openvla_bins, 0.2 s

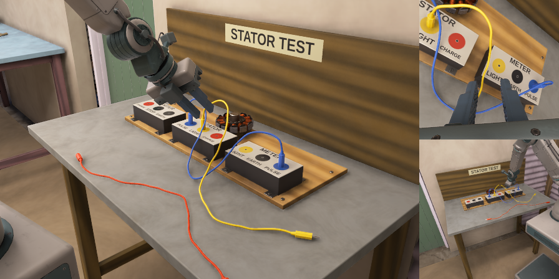R -17 -67 903, 60 55 58, 80 -31 -52, 27. Base. Camera 491, -2 -90 -43

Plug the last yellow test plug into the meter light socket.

140 137 116 104 115 120 64 128 128 128
